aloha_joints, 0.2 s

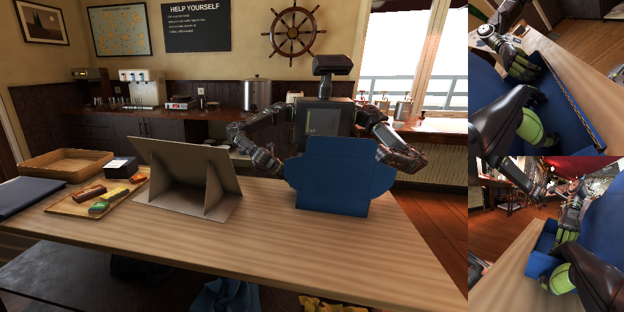R joints 76 41 -82 79 132 -70 -53, 457 -99 32, -34 23 -91, 9 97 22, 16, tips 16 35 122, 21 64 125, 4 67 124, -12 74 121, -27 76 109. L joints 59 28 -52 88 85 -82 -42, 485 62 17, 1 1 -100, 0 100 1, 69, tips 15 -7 125, 21 -87 125, 4 -94 124, -12 -90 122, -28 -92 108. Torso joints 327. Base. Camera 1386 -122 518, -90 -25 -36, -26 97 -1
[1.026, 0.490, -0.901, 1.543, 1.485, -1.424, -0.731, 0.72, 0.015, -0.007, 0.125, 0.021, -0.087, 0.125, 0.004, -0.094, 0.124, -0.012, -0.090, 0.122, -0.028, -0.092, 0.108, 1.320, 0.709, -1.435, 1.380, 2.301, -1.223, -0.925, 0.16, 0.016, 0.035, 0.122, 0.021, 0.064, 0.125, 0.004, 0.067, 0.124, -0.012, 0.074, 0.121, -0.027, 0.076, 0.109, 0.327, 0.000, 0.000, 0.000]

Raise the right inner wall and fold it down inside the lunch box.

[1.018, 0.486, -0.923, 1.530, 1.460, -1.428, -0.733, 0.72, 0.015, -0.005, 0.125, 0.021, -0.088, 0.126, 0.004, -0.091, 0.125, -0.012, -0.090, 0.122, -0.027, -0.092, 0.108, 1.296, 0.660, -1.436, 1.269, 2.349, -1.308, -0.918, 0.00, 0.017, 0.050, 0.117, 0.020, 0.048, 0.120, 0.004, 0.062, 0.123, -0.012, 0.072, 0.121, -0.027, 0.075, 0.109, 0.326, 0.000, 0.000, 0.000]
